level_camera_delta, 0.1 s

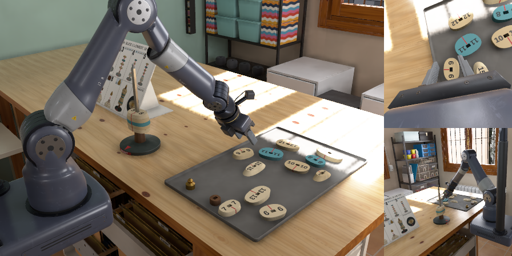R 155 582 1149, 45 80 40, 67 0 -75, 49. Base. Camera 647, -1 43 90, 100 3 0

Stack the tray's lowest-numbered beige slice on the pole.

R493500494502500497512 B500500500
